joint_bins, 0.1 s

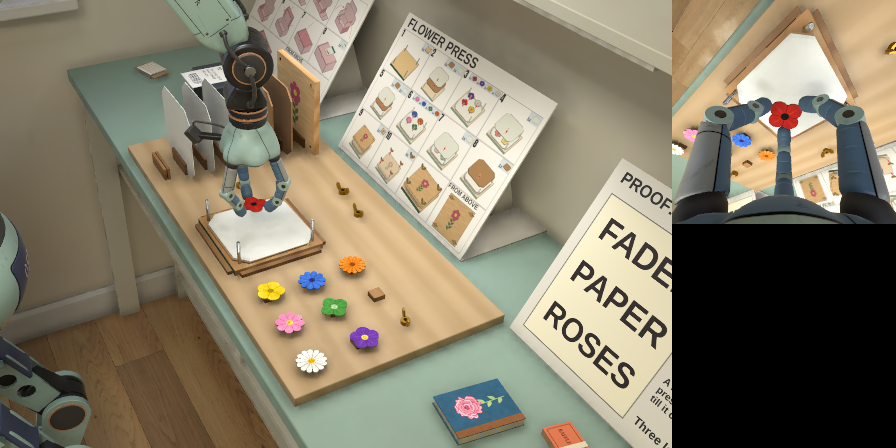R joints 8 27 112 1 33 -38, 437 -61 898, 0 0 -100, 87 49 0, 38, tips 0 -25 147, 24 14 147, -24 14 147. Torso joints 283. Base. Camera 161 -1090 1632, 31 75 -59, 93 -36 3

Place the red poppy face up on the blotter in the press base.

124 127 134 128 122 130 41 128 128 128 128 128 128 128 128 128 128 128 128 128
